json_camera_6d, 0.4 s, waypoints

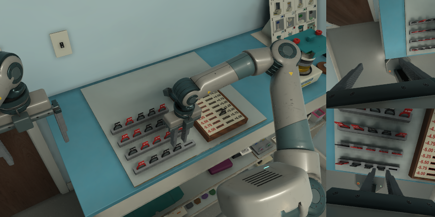R 59 123 1009, -5 67 74, 85 -35 38, 36. L -322 101 684, -5 67 74, 85 -36 38, 128. Base. Camera 917, 5 -67 -74
{"right": {"position": [0.059, 0.123, 1.009], "rotation": [-0.516, -0.651, 0.557, 0.855, -0.354, 0.380], "gripper": 0.036}, "left": {"position": [-0.322, 0.101, 0.684], "rotation": [-0.524, -0.648, 0.552, 0.850, -0.361, 0.384], "gripper": 0.128}, "base": [0.000, 0.000, 0.000]}

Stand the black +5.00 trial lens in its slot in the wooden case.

{"right": {"position": [0.059, 0.140, 1.031], "rotation": [-0.516, -0.652, 0.556, 0.855, -0.353, 0.380], "gripper": 0.036}, "left": {"position": [-0.322, 0.101, 0.684], "rotation": [-0.524, -0.648, 0.552, 0.850, -0.360, 0.385], "gripper": 0.128}, "base": [0.000, 0.000, 0.000]}
